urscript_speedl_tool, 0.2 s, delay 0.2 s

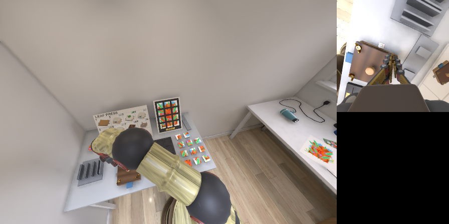R -370 843 285, -1 100 0, -65 -1 76, 2. Base. Camera 924, 0 73 68, 100 -1 0

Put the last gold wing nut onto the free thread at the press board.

speedl(in_tool([-0.019, -0.002, 0.005, 0.00, 0.00, 0.00]), a=5)
rq_move(255)
set_base([0.000, 0.000, 0.00])
